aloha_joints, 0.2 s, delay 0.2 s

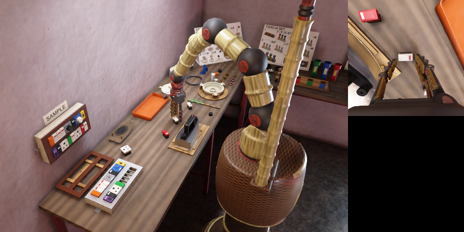R joints 26 27 36 85 0 32 99, 553 -253 48, 0 0 -100, 81 -58 0, 58. Torso joints 264. Base. Camera -47 1026 1122, 35 -72 -61, -90 -44 0
[0.454, 0.476, 0.631, 1.476, 0.004, 0.554, 1.733, 0.44, 0.264, 0.000, 0.000, 0.000]

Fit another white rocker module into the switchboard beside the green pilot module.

[0.454, 0.479, 0.635, 1.475, 0.004, 0.545, 1.729, 0.25, 0.265, 0.000, 0.000, 0.000]
